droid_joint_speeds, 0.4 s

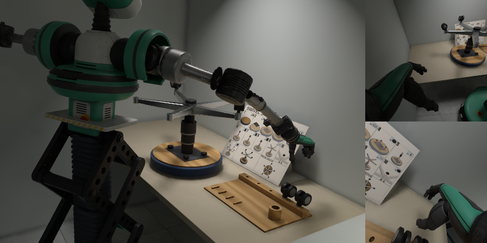R joints -12 82 -13 74 38 -13 60, 446 -675 191, 22 -11 -97, 84 -48 24, 64, tips 15 7 124, 24 86 125, 6 86 125, -10 41 66, -22 39 59. L joints 68 101 -76 81 143 -68 -42, 372 521 375, -15 -46 -88, -95 30 1, 93, tips 15 7 124, 24 -101 125, 6 -101 125, -10 -40 66, -21 -39 59. Torso joints 281. Base. Camera -1068 -913 761, 85 44 -29, 47 -88 5

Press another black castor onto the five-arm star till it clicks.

[-0.17, -0.57, 0.28, -0.08, -0.64, 0.08, 0.06, 0.33, 0.000, 0.000, 0.000, 0.000, 0.000, 0.000, 0.000, 0.000, 0.000, 0.000, 0.000, 0.000, 0.000, 0.000, 0.000, 0.00, -0.01, 0.00, -0.01, 0.00, 0.00, 0.00, 0.03, 0.000, 0.000, 0.000, 0.000, 0.000, 0.000, 0.000, 0.000, 0.000, 0.000, 0.000, 0.000, 0.000, 0.000, 0.000, 0.000, 0.000, 0.000, 0.000]
